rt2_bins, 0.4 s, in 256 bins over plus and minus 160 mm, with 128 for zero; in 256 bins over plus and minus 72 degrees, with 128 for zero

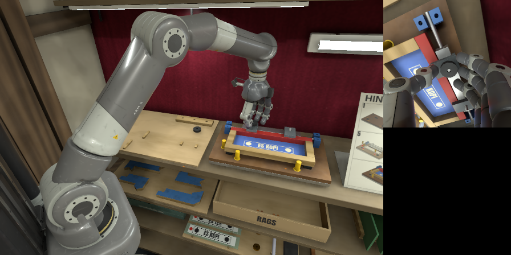R 711 99 102, 3 1 -100, 97 25 3, 37, tips 0 -29 175, 30 25 178, 0 32 179, -30 25 177. Camera 116 -448 582, 42 73 -54, 85 -52 -5

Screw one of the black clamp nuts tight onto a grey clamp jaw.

0 129 129 128 128 128 128 182 128 124 128 128 133 128 128 128 127 128 133 128
